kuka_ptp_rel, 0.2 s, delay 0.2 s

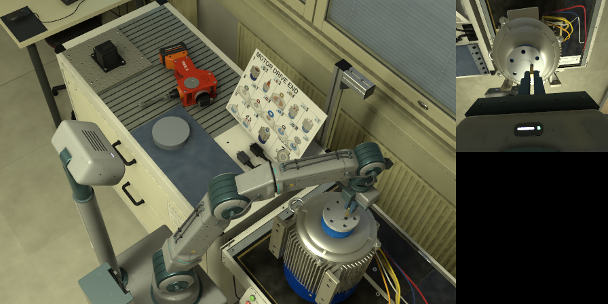R joints 25 19 -4 64 1 97 -28, 503 -238 469, 0 0 -100, -3 -100 0, 7. Torso joints 596. Base. Camera -273 -620 1798, 38 45 -81, 78 -63 2

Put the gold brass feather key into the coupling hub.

PTP_REL {A1 -0.04, A2 -0.20, A3 0.00, A4 1.16, A5 -0.01, A6 -0.97, A7 0.01}
GRIP(0.0)
